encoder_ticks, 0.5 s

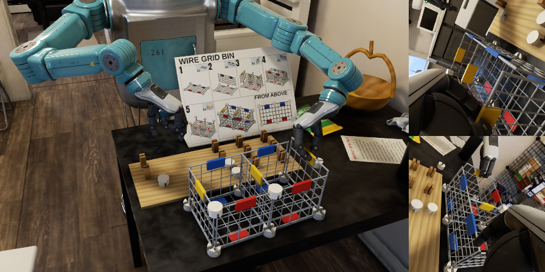R joints 87 39 -68 93 81 -66 -3, 578 -123 200, 0 -1 -100, 59 81 0, 34, tips 15 13 125, 15 81 125, 6 44 74. L joints 91 22 -76 29 119 -65 -102, 718 210 147, 40 -7 -92, 0 100 -7, 1, tips 16 -38 123, 21 -54 125, 5 -55 125. Torso joints 233. Camera 1319 -299 681, -79 29 -54, 34 94 0
3034,2492,1270,3111,2969,1296,2009,34,15,13,125,15,81,125,6,44,74,3084,2300,1183,2377,3407,1307,883,1,16,-38,123,21,-54,125,5,-55,125,233

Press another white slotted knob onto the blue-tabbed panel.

3032,2491,1268,3110,2967,1298,2010,34,15,13,125,15,81,125,6,43,73,3078,2235,1237,2239,3382,1273,806,0,22,-75,102,19,-27,110,5,-40,117,235
